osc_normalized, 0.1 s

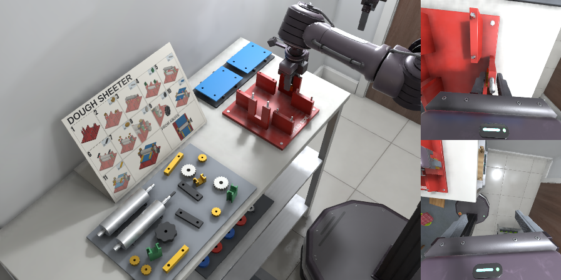R 381 -241 257, 0 0 -100, 20 -98 0, 110. L 491 0 62, 0 0 -100, 0 -100 0, 26. Base. Camera -58 1083 1206, 41 -48 -77, -77 -64 0

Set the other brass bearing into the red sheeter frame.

[0.000, 0.000, 0.000, 0.000, 0.000, 0.000, -1.00, 0.001, 0.001, 0.038, 0.000, 0.000, 0.000, 0.52, 0.000, 0.000, 0.000]
